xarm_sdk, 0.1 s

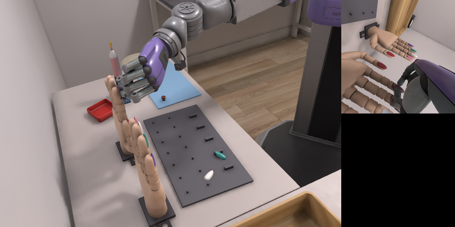R 781 -348 993, 70 -66 -26, 68 73 -2, 0, tips 18 37 104, 19 57 103, 7 33 78, -8 30 70, -17 31 62. Base. Camera 1126 35 1312, -64 -47 -61, -52 85 -11
arm.set_servo_cartesian([781.3, -347.6, 992.8, -175.0, 74.9, 141.7])
arm.set_gripper_position(0)
arm.move_thumb(18.0, 36.9, 104.0)
arm.move_index(19.0, 57.4, 103.4)
arm.move_middle(7.2, 33.2, 77.6)
arm.move_ring(-7.9, 29.6, 69.9)
arm.move_little(-16.8, 30.9, 61.9)
base.move(0.0, 0.0, 0.0)

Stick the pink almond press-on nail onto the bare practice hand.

arm.set_servo_cartesian([782.5, -348.3, 993.0, -175.0, 75.0, 141.7])
arm.move_thumb(17.8, 38.0, 102.9)
arm.move_index(19.4, 54.6, 102.0)
arm.move_middle(7.1, 32.9, 77.0)
arm.move_ring(-8.0, 29.5, 68.8)
arm.move_little(-16.6, 31.1, 62.5)
base.move(0.2, -0.1, 0.0)
